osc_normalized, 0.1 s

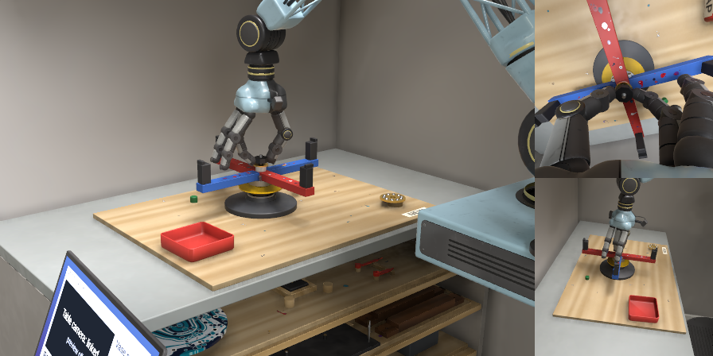R 739 128 137, 0 1 -100, 28 96 0, 24, tips 0 -25 175, 30 96 176, 0 23 178, -30 99 175. Camera -523 1038 559, 77 -57 -29, -59 -81 0

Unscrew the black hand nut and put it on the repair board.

[0.000, 0.000, 0.000, 0.010, -0.008, 0.276, 0.88, 0.000, 0.000, 0.000, 0.000, 0.000, 0.000, 0.000, 0.000, 0.000, 0.000, 0.000, 0.000]
